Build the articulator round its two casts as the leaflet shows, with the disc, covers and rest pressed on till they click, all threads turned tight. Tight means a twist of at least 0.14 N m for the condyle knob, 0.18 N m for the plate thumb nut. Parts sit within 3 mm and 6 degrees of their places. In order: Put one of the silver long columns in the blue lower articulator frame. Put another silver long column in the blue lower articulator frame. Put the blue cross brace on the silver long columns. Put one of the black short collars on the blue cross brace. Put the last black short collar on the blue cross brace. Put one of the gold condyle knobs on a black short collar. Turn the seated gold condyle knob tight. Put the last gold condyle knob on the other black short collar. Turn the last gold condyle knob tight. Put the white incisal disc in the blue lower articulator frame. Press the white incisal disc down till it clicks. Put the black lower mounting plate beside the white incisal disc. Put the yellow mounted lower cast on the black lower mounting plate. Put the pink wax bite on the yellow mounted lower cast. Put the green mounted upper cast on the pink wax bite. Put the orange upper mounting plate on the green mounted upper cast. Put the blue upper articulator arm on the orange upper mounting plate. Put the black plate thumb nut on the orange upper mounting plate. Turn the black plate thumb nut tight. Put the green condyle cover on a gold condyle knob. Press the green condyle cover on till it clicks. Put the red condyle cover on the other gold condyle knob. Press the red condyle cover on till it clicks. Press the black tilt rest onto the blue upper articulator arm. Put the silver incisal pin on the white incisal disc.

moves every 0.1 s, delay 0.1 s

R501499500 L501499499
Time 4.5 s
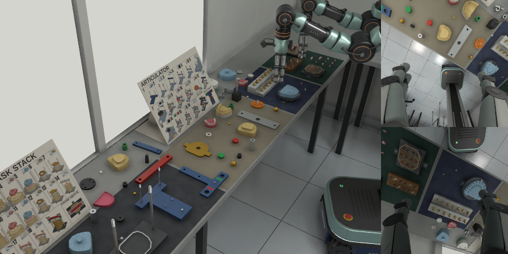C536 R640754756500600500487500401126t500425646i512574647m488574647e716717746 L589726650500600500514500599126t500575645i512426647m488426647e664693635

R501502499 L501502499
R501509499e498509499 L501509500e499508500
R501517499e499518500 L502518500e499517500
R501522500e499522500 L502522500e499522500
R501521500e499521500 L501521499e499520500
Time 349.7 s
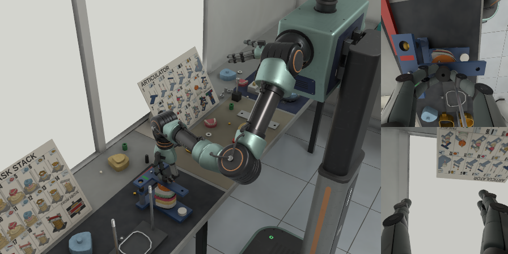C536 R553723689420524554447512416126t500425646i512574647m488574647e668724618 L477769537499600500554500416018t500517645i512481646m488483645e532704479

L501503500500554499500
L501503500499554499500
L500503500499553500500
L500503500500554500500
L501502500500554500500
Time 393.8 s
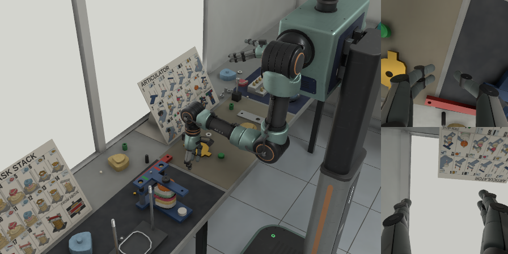C536 R557722693420525554447513416126t500425646i512574647m488574647e674724624 L504791585500600500461500408036t500527646i512474646m488474646e571733540

B486444503
B486444502
B487448502
B489457502
B492471502
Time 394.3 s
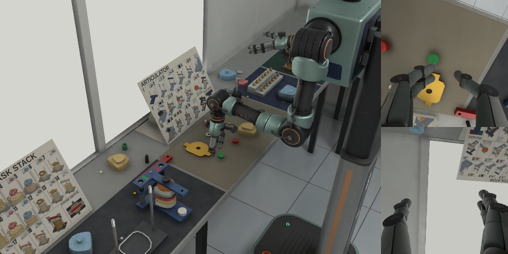C536 R581723713419524553448512415126t500425646i512574647m488574647e695725643 L528790605499600499462499408036t500527646i512474646m488474646e593733559

B496486501
hold
hold
hold
hold
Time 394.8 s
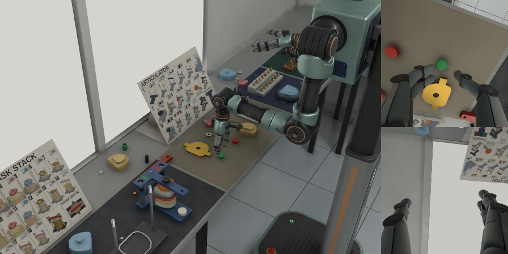C536 R582722714419525553448512415126t500425646i512574647m488574647e698725645 L530791605499600500462499408036t500527646i512474646m488474646e596733560

hold
hold
hold
hold
hold
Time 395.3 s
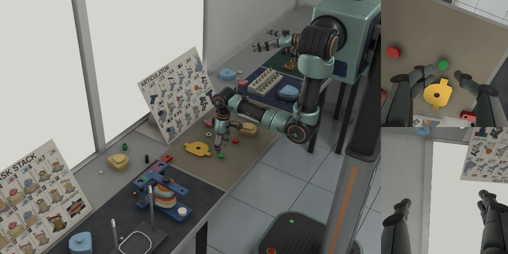C536 R583723715419525553448512415126t500425646i512574647m488574647e698725645 L531790606499600499462499408036t500527646i512474646m488474646e596733561

L502504500
L504508501
L504507501501500499500
L503503500
L501501499500500500500
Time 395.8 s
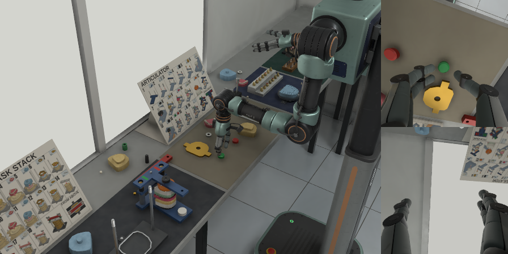C536 R583723715419525553448512415126t500425646i512574647m488574647e698725645 L532793607500600500462500408036t500527646i512474646m488474646e596733561

hold
hold
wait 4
L500500499
hold
L500500499
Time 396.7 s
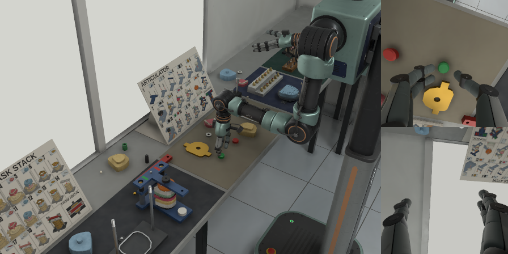C536 R583723715419525553448512415126t500425646i512574647m488574647e698725645 L531794607500600500462500408036t500527646i512474646m488474646e596733561

hold
hold
L501508499
L501516499
L501518499
L500514500501500500500
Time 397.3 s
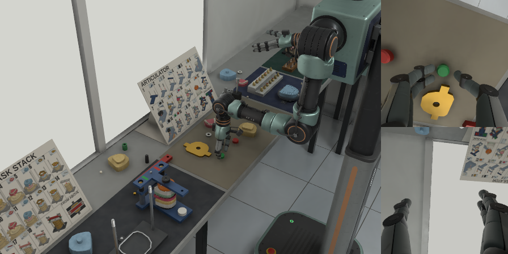C536 R583723715419525553448512415126t500425646i512574647m488574647e698725645 L531799606500600500462500408036t500527646i512474646m488474646e596733561

L501507500
hold
L501499500
Lt500496500i500503500m500504500
Lt500495500i500504500
Lt500495500m500504500
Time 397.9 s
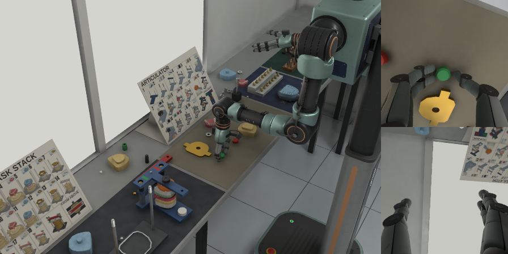C536 R583723715419525553448512415126t500425646i512574647m488574647e698725645 L531801607500600500462500408033t500525646i512475646m488476646e596733561

Lt500495500i500504500m500504500
Lt500495500i500504500m500504500
Lt500495500m500504500
Lt500495500i500504500m500504500
Lt500496499i500502500m500502500
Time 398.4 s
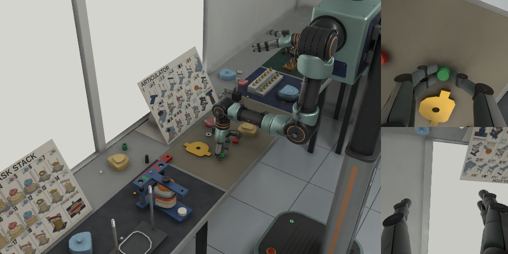C536 R583723715419525553448512415126t500425646i512574647m488574647e698725645 L531801607500600500462500408021t500518646i512480646m488480647e596733561

Lt500489495i500508498m500508497
Lt500481491i500513495m500514494
Lt500480490i500516494m500516494
Lt500480491i500517494m500517494
hold
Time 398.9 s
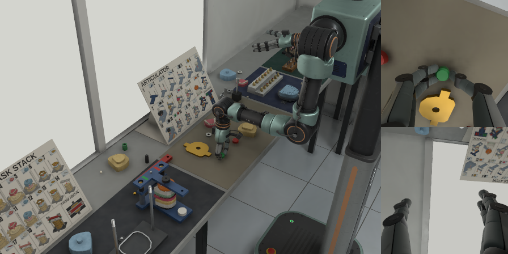C536 R583723715419525553448512415126t500425646i512574647m488574647e698725645 L531801607500600500462500408018t500516645i512481646m488481646e596733561

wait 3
L500488499
L499475497500499500500
L494469493500497500500
L489470488500494500500
L482471482500490500500
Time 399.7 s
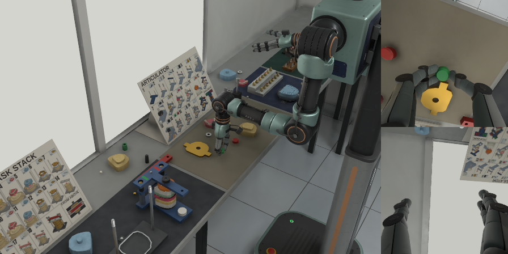C536 R583723715419524553448512415126t500425646i512574647m488574647e698725645 L530792605500600501465500406018t500516645i512481646m488481646e594733558

L475472476500487500500
L469474471500485500500
L465475466500483499500
L463478464500481499500
L463480464500481500500
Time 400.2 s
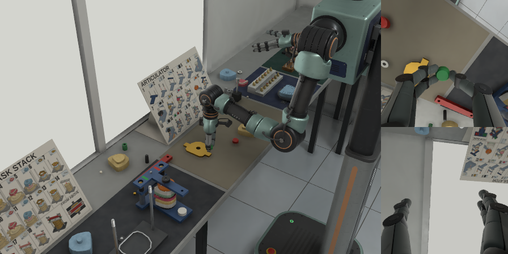C536 R583723715419525553448512415126t500425646i512574647m488574647e698725645 L514778591500600500491500400018t500516645i512481646m488481646e574728540

L462480463500481500500
L463482464500481500500
L462481464500480500500
L463482464500481500500
L463482464500481501500
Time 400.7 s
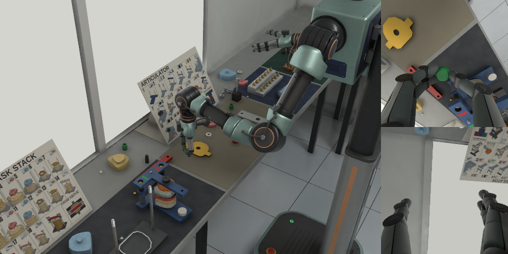C536 R583723714419525553448512415126t500425646i512574647m488574647e698725645 L493768572501600500527500404018t500516645i512481646m488481646e556714524

L462481463500480501500
L463482465500481500500
L463483465500481500500
L463485465499481501500
L464488465499482501500
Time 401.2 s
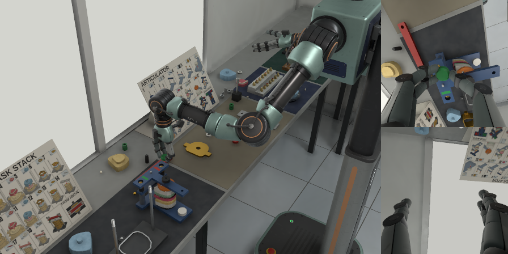C536 R583723714419525553448512415126t500425646i512574647m488574647e698724645 L472759552500600501559500420018t500516645i512481646m488481646e544702521

L468494469500484501500
L474500474500486501500
L482509482499490500500
L487515487499493500500
L494518494499496501500
